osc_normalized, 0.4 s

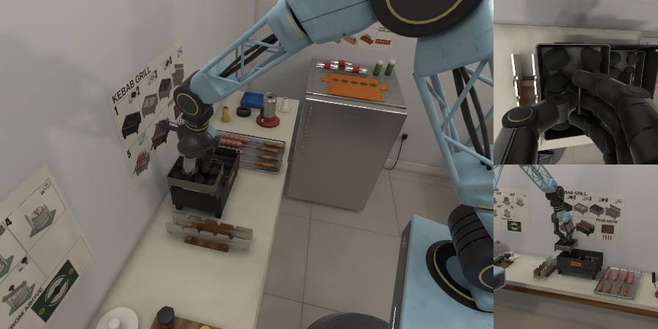R 766 -30 1058, 20 -14 -97, 19 -97 18, 0, tips 0 -9 175, 30 5 176, 0 13 179, -30 2 176. Base. Camera 350 505 1658, 31 -68 -66, -89 -45 4

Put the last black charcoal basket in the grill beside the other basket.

[0.029, -0.182, -0.063, 0.003, 0.004, 0.014, 1.00, 0.000, 0.000, 0.000, 0.000, 0.000, 0.000, 0.000, 0.000, 0.000, 0.000, 0.000, 0.000, 0.000, 0.000, 0.000]
